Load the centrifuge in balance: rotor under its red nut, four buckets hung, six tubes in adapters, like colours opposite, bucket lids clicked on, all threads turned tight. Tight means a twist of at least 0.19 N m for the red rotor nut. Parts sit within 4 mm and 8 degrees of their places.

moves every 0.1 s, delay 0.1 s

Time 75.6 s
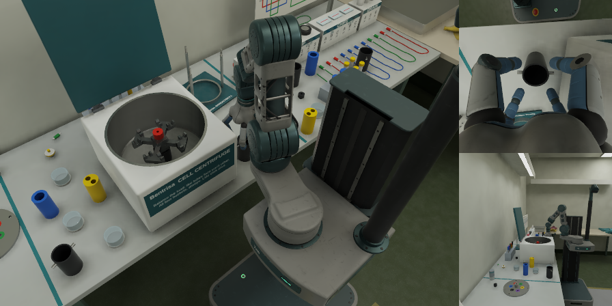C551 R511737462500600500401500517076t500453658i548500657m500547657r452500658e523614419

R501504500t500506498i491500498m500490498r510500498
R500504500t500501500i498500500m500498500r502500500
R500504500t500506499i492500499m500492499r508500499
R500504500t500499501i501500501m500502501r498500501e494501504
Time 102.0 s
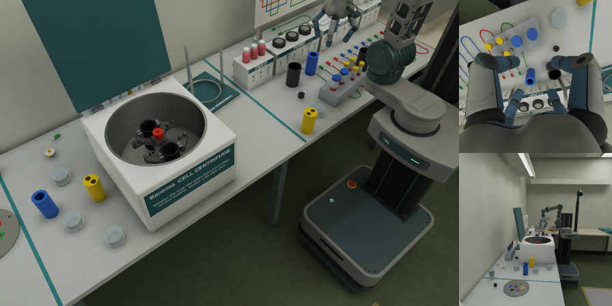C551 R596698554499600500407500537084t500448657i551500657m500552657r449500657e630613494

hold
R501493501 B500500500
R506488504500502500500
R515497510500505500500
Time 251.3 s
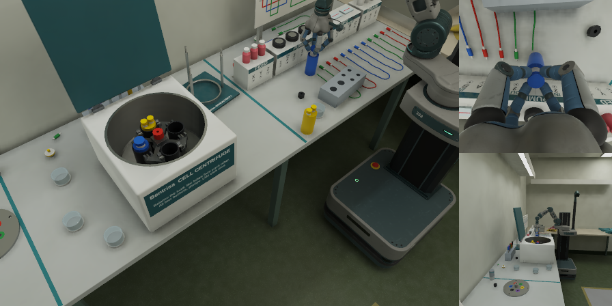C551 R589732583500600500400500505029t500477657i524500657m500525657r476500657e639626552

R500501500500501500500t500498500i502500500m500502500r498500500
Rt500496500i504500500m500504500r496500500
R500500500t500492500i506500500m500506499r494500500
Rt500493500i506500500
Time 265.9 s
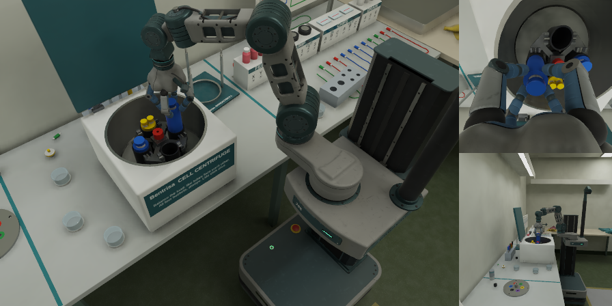C551 R453697456500600500401500510042t500470656i530500657m500531657r469500657e522618438

R501513500i477504490r520504492
R500523500i477504490r520504492
R500529500i477504490r520504492
R500531500i477504490r520504492e494506506
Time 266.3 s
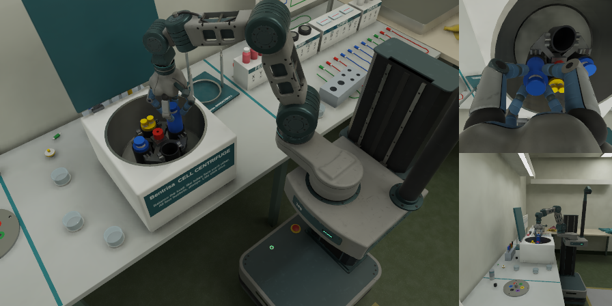C551 R453702456500600500401500510042t500470656i530500657m500531657r469500657e521619439

R500528500i477504490r520504492
R501524501t500510496i480503491m500481492r518503493
R500515500t500504499i491501497m500492497r507501498
R500506500t500499500i501500500m500501500r499500500
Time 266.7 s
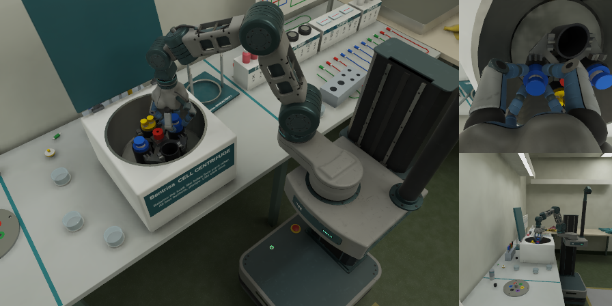C551 R453714456500600500401500510042t500470656i530500657m500531657r469500657e518621441

Rt500497500i503500500m500503500r497500500
Rt500496500i504500500m500504500r496500500
Rt500494500i507500500m500506500r494500500
Rt500495501m500505500
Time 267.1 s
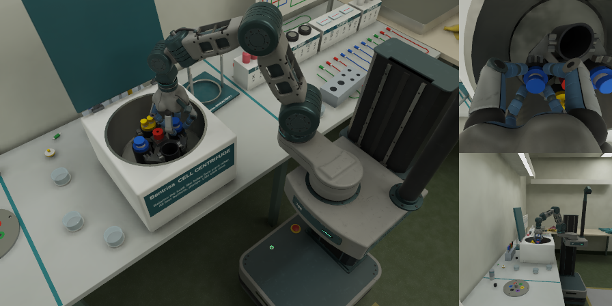C551 R453716456500600500401500510048t500467656i533500657m500534657r466500657e517621441

Ri504500500
hold
Rt500499500
R500498499
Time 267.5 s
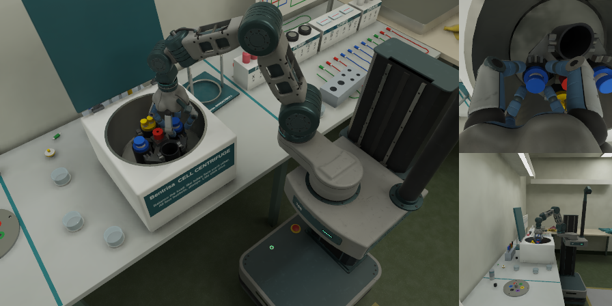C551 R453716456500600500401500510058t500462657i539500657m500539657r461500657e517621441

R500487499
R500475500
R500479501e505494495
R500492500e498495491
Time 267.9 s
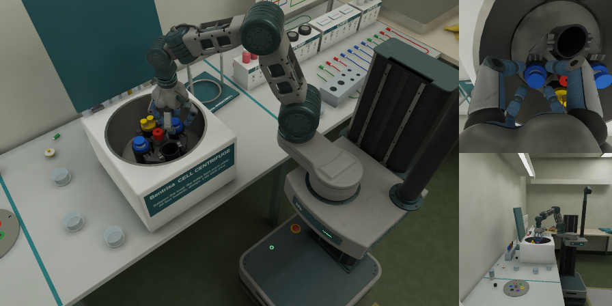C551 R453711456500600500401500510059t500461657i539500657m500539657r461500657e519620440

Re495496487
Re494496486
Re494497486
Re494497485
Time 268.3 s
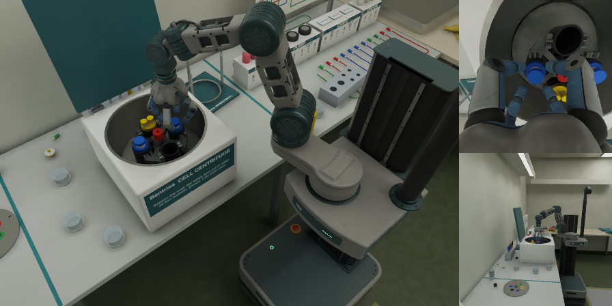C551 R453709456500600500401500510059t500461657i539500657m500539657r461500657e518618436

Re493498484
Re493499484
Re493500485
Re493500485
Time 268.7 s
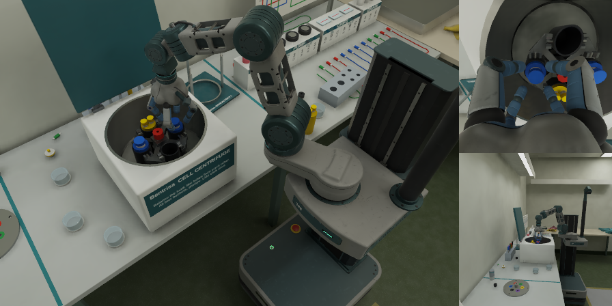C551 R453709456500600500401500510059t500461657i539500657m500539657r461500657e515617429

Re493500485
Re492501485
Re492502485
Re493503485
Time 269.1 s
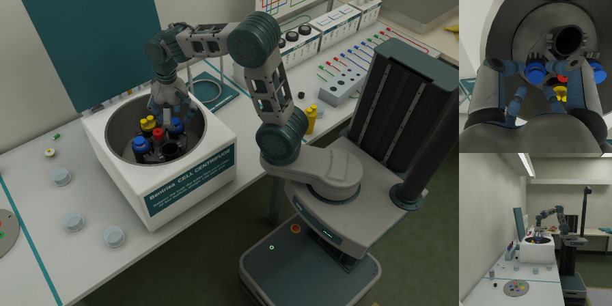C551 R453709456500600500401500510059t500461657i539500657m500539657r461500657e511618422

Re493504486
Re493504487
Rt500497500i503500500m500503500r497500500e494504488
R505488501t500493500i507500500m500506500r493500500
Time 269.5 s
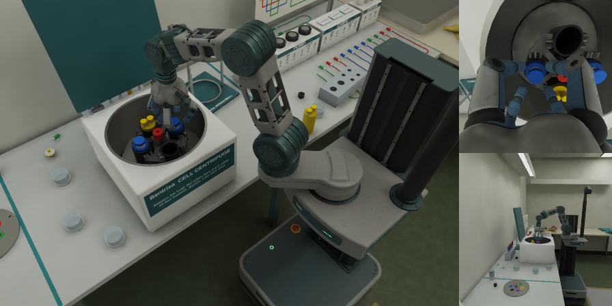C551 R453709456500600500401500510059t500461657i539500657m500539657r461500657e508619416

R513473504i506500500r494500500
R526469509m500504500
R538477512
R547487514
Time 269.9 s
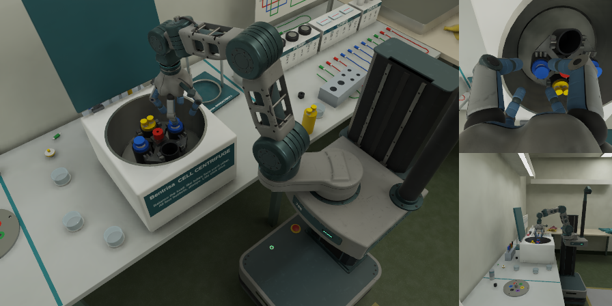C551 R459700458500600500401499510071t500455657i545500657m500545657r455500657e514617414

R552492516500499500500
R554496517
R554499517500499499500e518497491
R554502517
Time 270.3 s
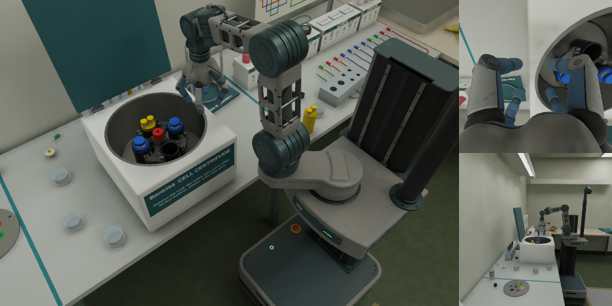C551 R480696464499600501400499509072t500454657i545500657m500545657r455500657e525614410

R554504516
R555505517499499499500
R554506517
R553507517
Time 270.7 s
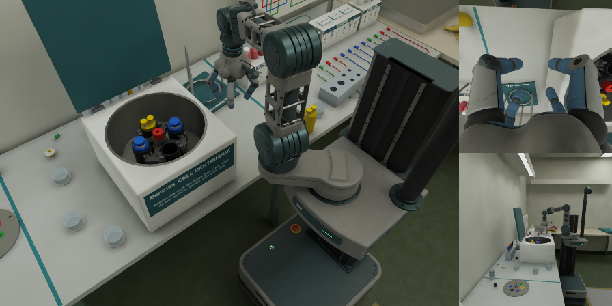C551 R503697472499600500400499508072t500454657i545500657m500545657r455500657e531613408

R553508517
R554510517501499499500
R553512516
R551515516
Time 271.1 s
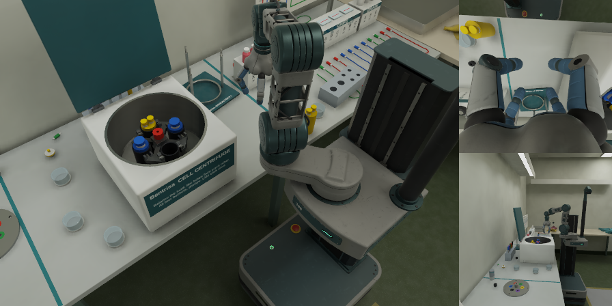C551 R529702480499600500400499507072t500454657i545500657m500545657r455500657e534613412

R550519516500500499500
R549523515
R549525515500499499500
R548527515
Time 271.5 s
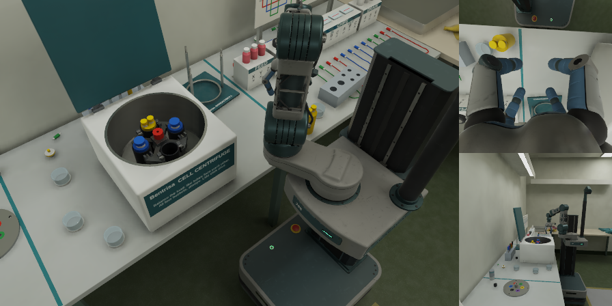C551 R547709486499600500400499506072t500454657i545500657m500545657r455500657e537613421

R547528515
R541527513
R534525510
R522523507
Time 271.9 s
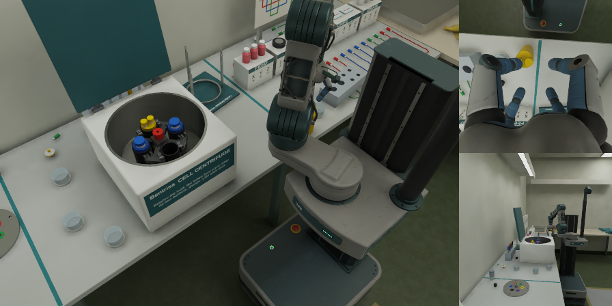C551 R567720492499600499400499505072t500454657i545500657m500545657r455500657e545614437

R509522503
R501515500
R499506500
hold
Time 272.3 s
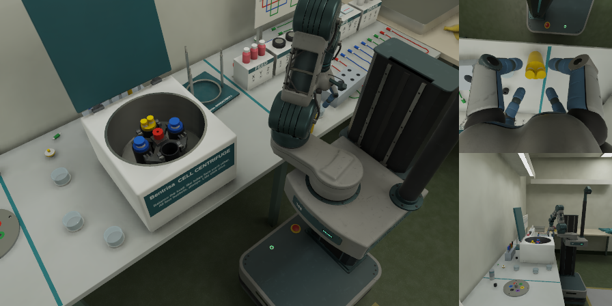C551 R573729493500600500400500505072t500454657i545500657m500545657r455500657e550616445

hold
hold
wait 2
R500501500t500505500i495500500m500496500r505500500
R500503499
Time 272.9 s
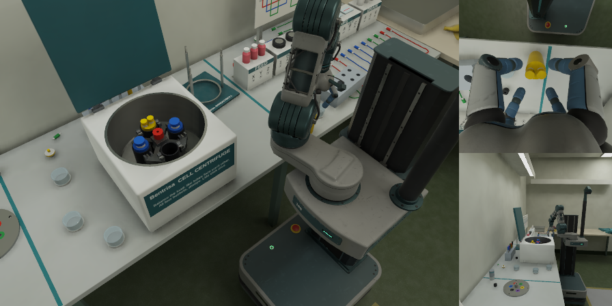C551 R573730494500600500400500506072t500454657i545500657m500545657r455500657e550616445

R501505499i495500500m500496500r505500500
R501505499t500501500i499500500m500499500r501500500
R500505499t500505499i493500498m500493499r508500498
R500505500t500501500i498500500m500499500r502500500
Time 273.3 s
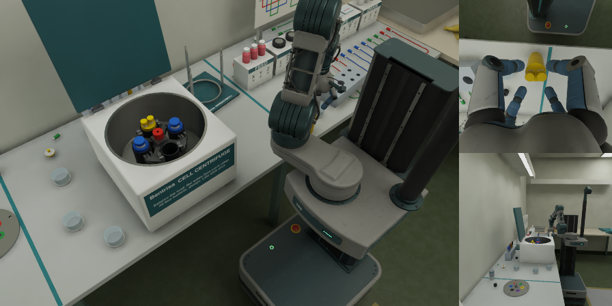C551 R573732493500600500400500506062t500460657i540500657m500541657r461500657e551616446

R500505500t500506499i490500498m500490498r510500498
R500505500t500499501i502500501m500501501r498500501
R500505499
R500505500
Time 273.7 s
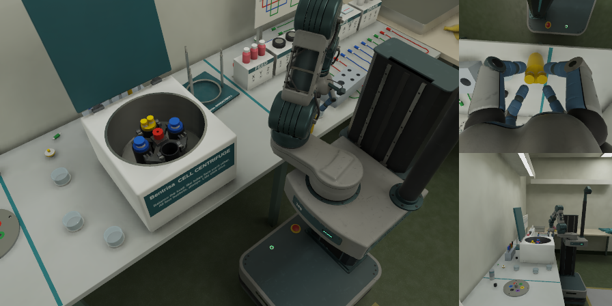C551 R573734493500600500400500506055t500463657i535500657m500536657r465500657e551617448

R500505500
R500505500
R500505500
R500505500
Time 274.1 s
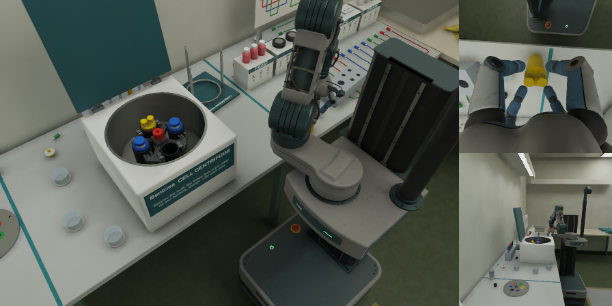C551 R573736493500600500400500506059t500461658i539500657m500539658r462500657e552617449

R500505500
R500506500
R500505500
R500505500
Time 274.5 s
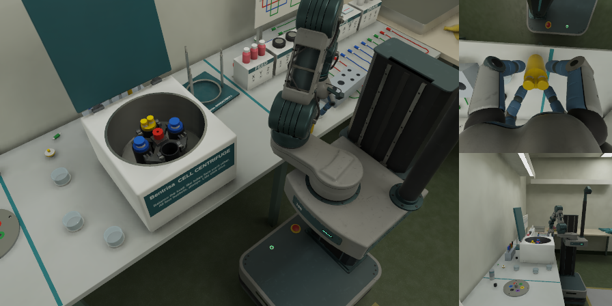C551 R573739493500600500400500506059t500461658i539500657m500539658r462500657e553618451

R500504500t500506500i495500500m500495500r505500500
R500503500
Rt500506500i495500500m500494500r505500500
Rt500505500i495500500m500494500r505500500
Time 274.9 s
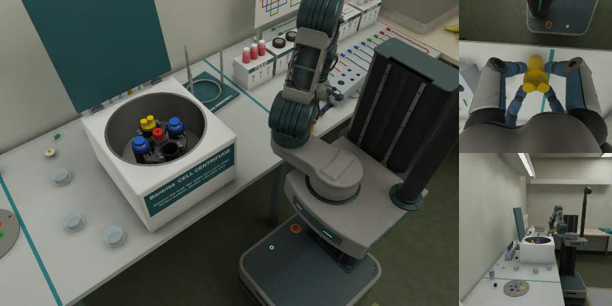C551 R573740493500600500400500506050t500466658i535500657m500535658r465500657e553619452

Ri495500500m500495500r505500500
Rt500504498i494500498m500494498r506500498
Rt500510496i486500495m500485494r514500495
Rt500513494i481500491m500480491r519500491
Rt500513494i480500491m500479490r520500491
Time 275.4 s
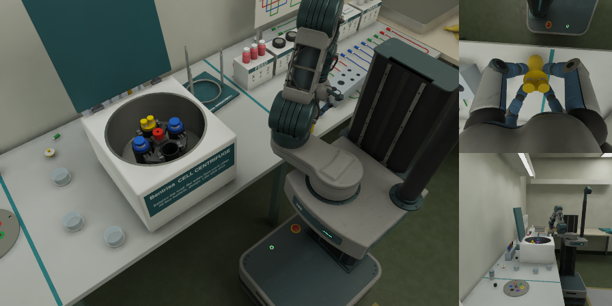C551 R573740493500600500400500506044t500469657i532500657m500532658r469500657e553619452

R500495500t500514494i479500491m500478490r521500491
R499483499
R496471498
R488462494
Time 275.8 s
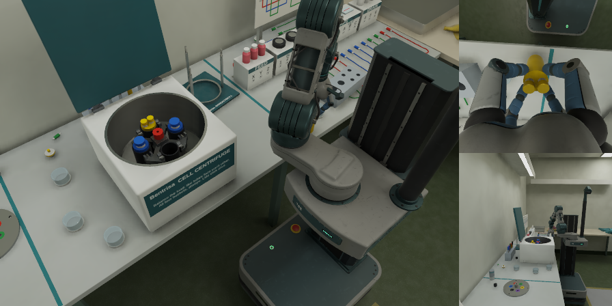C551 R573737493500600500400500506043t500470657i531500657m500531657r469500657e552618450

R479458490
R473455487
R471454486
R470453489
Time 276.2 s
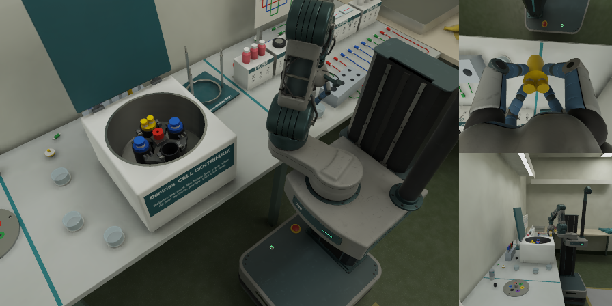C551 R564717489500600501400500506043t500470657i531500657m500531657r469500657e541613429

R468453491
R467453492499501501500
R466455491
R464457490
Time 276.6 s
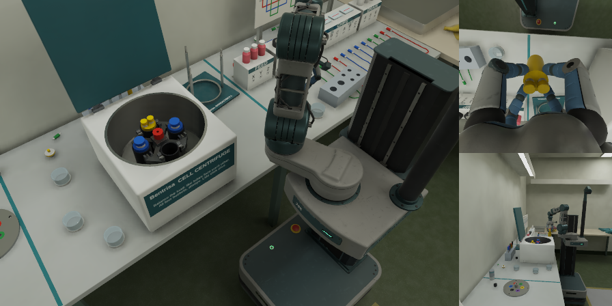C551 R552700485500600501400500506043t500470657i531500657m500531657r469500657e536613418

R461461487
R457467483
R455473478
R454480474
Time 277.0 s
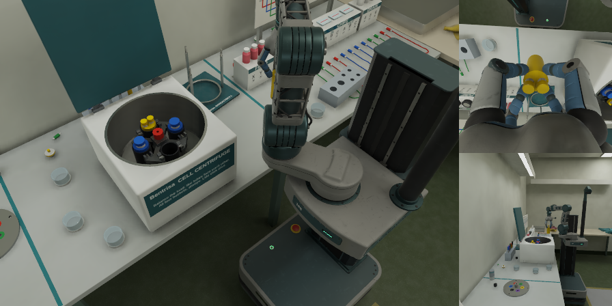C551 R536683479500600500400500507043t500470657i531500657m500531657r469500657e535614407

R453486470
R453491468
R454493467500501500500
R452494470
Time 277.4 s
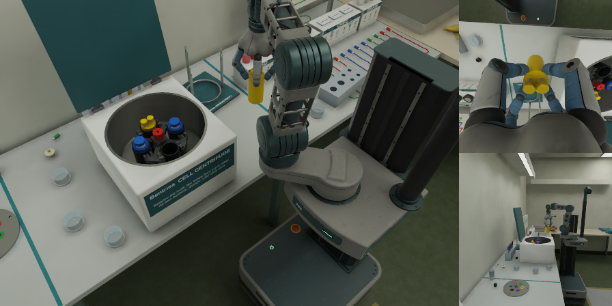C551 R514676465500600500400500507043t500470657i531500657m500531657r469500657e536614396

R450495473
R449496475
R448497475
R448500475
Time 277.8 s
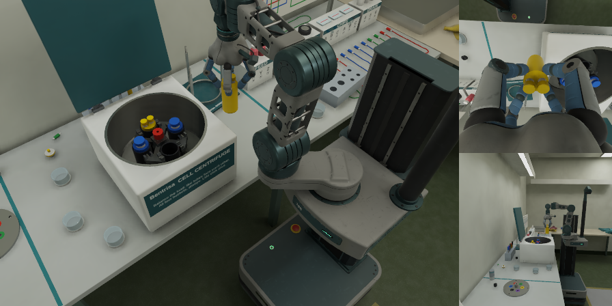C551 R495674455501600500400501508043t500470657i531500657m500531657r469500657e535614395

R448503476500500501500
R449508477
R450513477500501501500
R451518477
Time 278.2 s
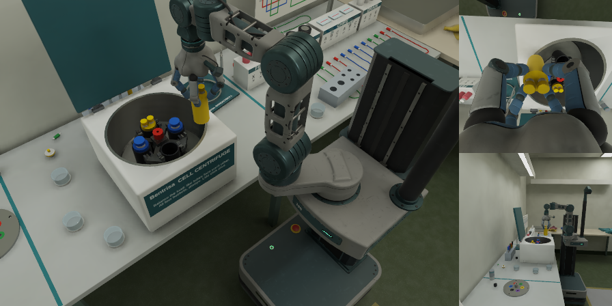C551 R474675444501600500400501508043t500470657i531500657m500531657r469500657e529613398

R454522478
R461525482
R471526487
R485526494
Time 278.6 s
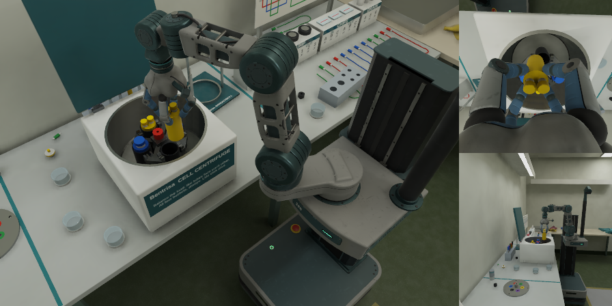C551 R455684435501600500400501509043t500470657i531500657m500531657r469500657e518615400

R495522499
R500512501
hold
R500500500t500513496i479500491m500478490r521500491
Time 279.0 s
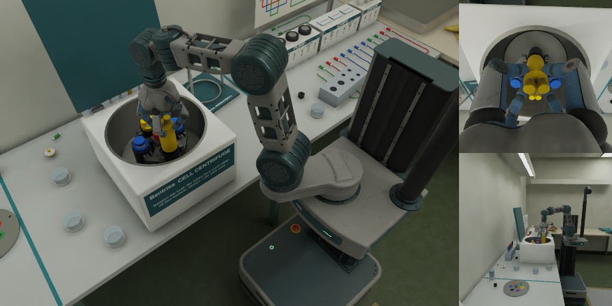C551 R451693433500600500400500509043t500470657i531500657m500531657r469500657e514616400

hold
hold
hold
hold
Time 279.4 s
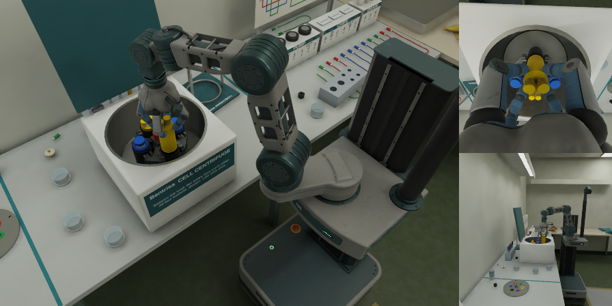C551 R451693433500600500400500509043t500469657i531500657m500531657r469500657e514616400

R500500500
R500502500
R500504500500501500500
R500504500
R500504500
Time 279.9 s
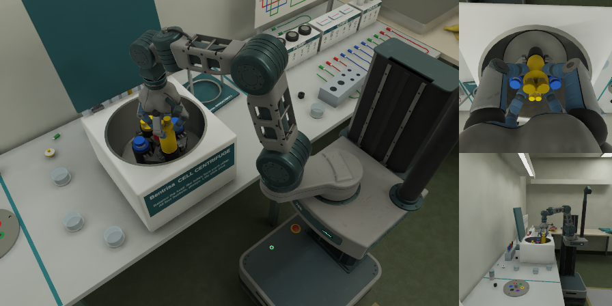C551 R451694433500600500400500510043t500469657i531500657m500531657r469500657e514616400

R500504500
R500504500
R500504500
R500503500
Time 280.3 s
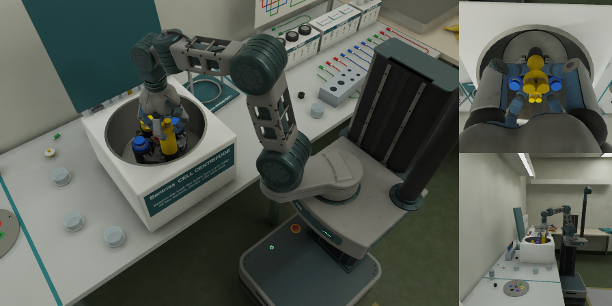C551 R451696433500600500400500510043t500469657i531500657m500531657r469500657e514617400

hold
hold
R501502500
R501506501
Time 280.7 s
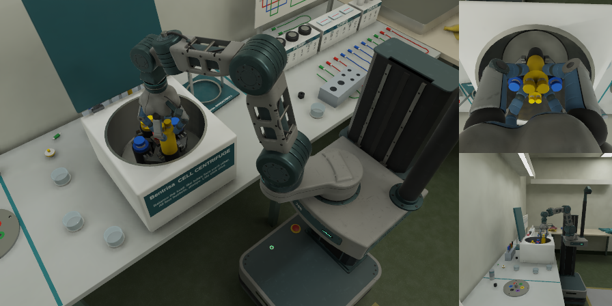C551 R451697433500600500400500510043t500469657i531500657m500531657r469500657e513617401

R500515501
R500524500
R500529500
R501530500
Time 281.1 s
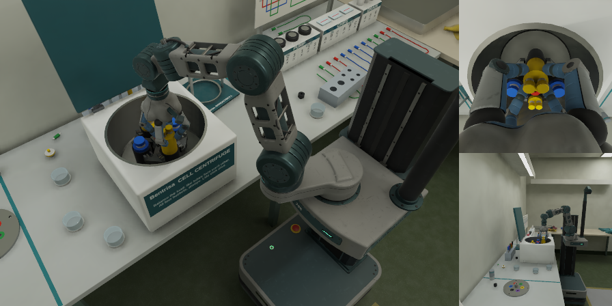C551 R451705433500600500400500510043t500469657i531500657m500531657r469500657e512617401

R501528500
R500523500t500510496i484500493m500483493r516500493
R500513500t500503499i494500498m500494498r505500498
Rt500499500i501500500m500501500r499500500
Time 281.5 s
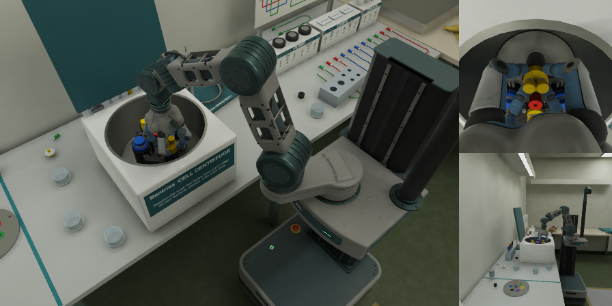C551 R451716433500600500400500510043t500469657i532500657m500531657r469500657e509619403

Rt500497500i503500500m500503500r497500500
Rt500495500i505500500m500505500r495500500
Rt500493500i507500500m500506500r493500500
Rt500495500i504500500r495500500
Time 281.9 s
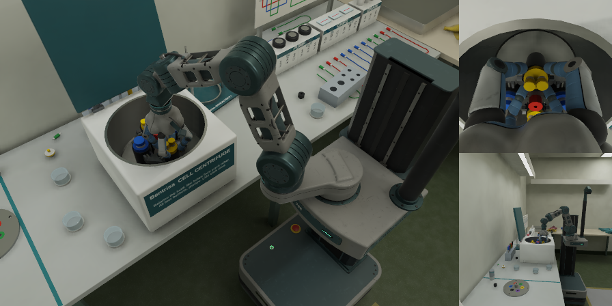C551 R451716433500600500400500510052t500465657i536500657m500536657r465500657e508619403

hold
Rm500501500
R500498500
R500487500
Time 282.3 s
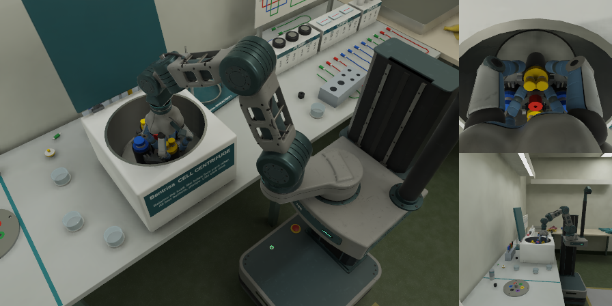C551 R451716433500600500400500510059t500461657i539500657m500539658r461500657e508619403

R501474500t500494500i507500500m500506500r493500500
R505466503t500490500i511500500m500510500r489500500
R512466507t500491500
R525472515
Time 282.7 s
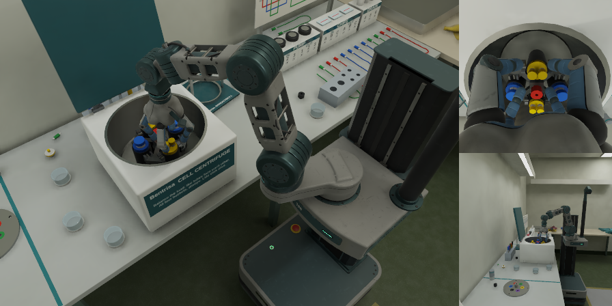C551 R452705434500600500400500510073t500454657i546500657m500546658r454500657e512617401

R537479523
R545486527
R547492528
R547496528
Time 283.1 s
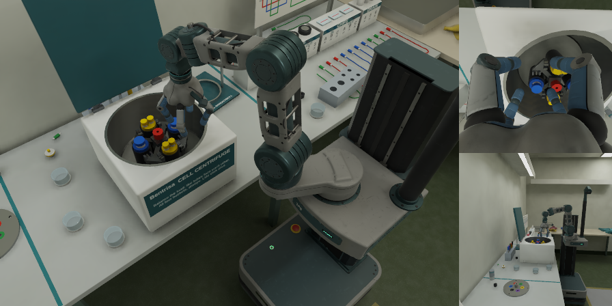C551 R468697444499600500400499510079t500451657i550500657m500549658r450500657e522614400

R547498529
R547500529
R547501529
R547502529
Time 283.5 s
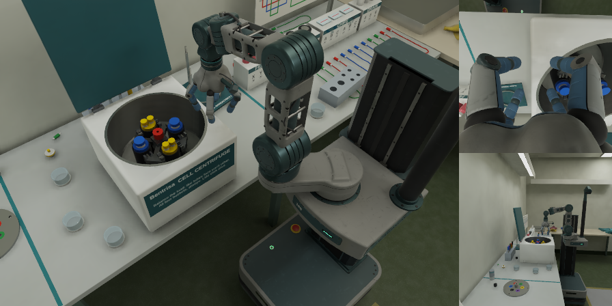C551 R488696456499600500400499510079t500451657i550500657m500549658r450500657e530613400

R547502529
R547503529
R547503529
R547504528
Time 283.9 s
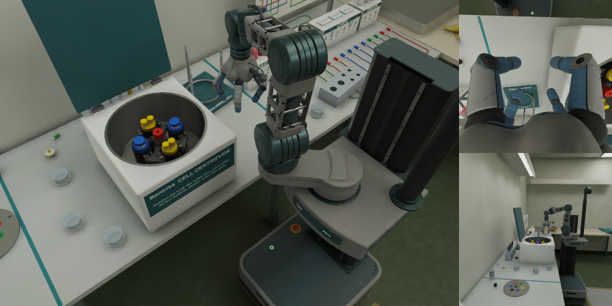C551 R508697468499600500400499510079t500451657i550500657m500549658r450500657e533613402

R547504529
R547505529
R547505529
R546506528
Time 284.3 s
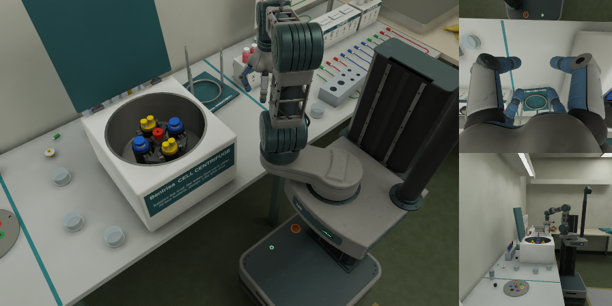C551 R528699481499600500400499510079t500451657i550500657m500549658r450500657e534613410

R546507528
R546511528
R545516527
R542522526
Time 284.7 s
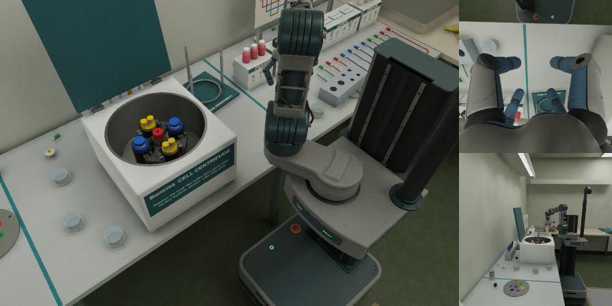C551 R550704494499600500400499510079t500451657i550500657m500549658r450500657e539613428

R539528524
R536534522
R534538521
R532540520
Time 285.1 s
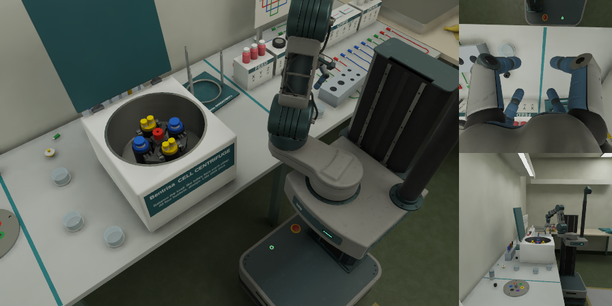C551 R565716503499600500400499510079t500451657i550500657m500549658r450500657e545615441

R530541519e521516538
R530541519
R529541518
R527539517
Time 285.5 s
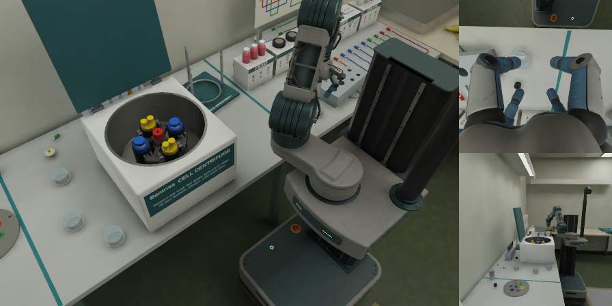C551 R578733511499600500400499510079t500451657i550500657m500549658r450500657e555621458

R522536515
R513530509
R504524503
R499514500
